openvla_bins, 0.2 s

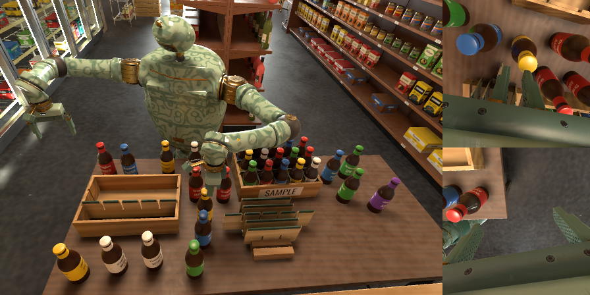R -647 -55 949, -5 75 66, -96 14 -23, 110. L -41 150 848, -12 75 65, -8 -66 74, 20. Base. Camera 898, 6 -75 -66

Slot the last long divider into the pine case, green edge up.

128 128 128 128 128 128 255 166 136 133 128 130 126 46 128 128 128
